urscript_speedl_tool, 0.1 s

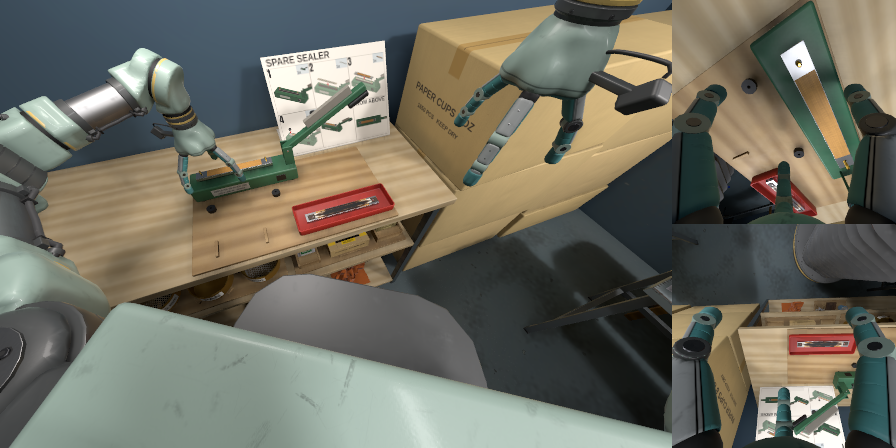R 239 214 284, 0 100 0, -98 0 21, 142, tips 0 -82 147, 71 41 147, -71 41 147. L -335 433 464, 0 100 0, -33 0 94, 141, tips 0 80 147, 67 -39 148, -67 -39 148. Base. Camera 543, 0 83 56, 100 0 0

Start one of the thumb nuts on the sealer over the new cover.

speedl(in_tool([0.000, 0.000, 0.000, 0.00, 0.00, 0.00]), a=5) # right
rq_move(0) # right
set_thumb([0.000, 0.000, 0.000]) # right
set_index([0.000, 0.000, 0.000]) # right
set_middle([0.000, 0.000, 0.000]) # right
speedl(in_tool([0.000, 0.000, 0.000, 0.00, 0.00, 0.00]), a=5) # left
rq_move(0) # left
set_thumb([0.000, 0.000, 0.000]) # left
set_index([0.000, 0.000, 0.000]) # left
set_middle([0.000, 0.000, 0.000]) # left
set_base([0.000, 0.000, 0.00])
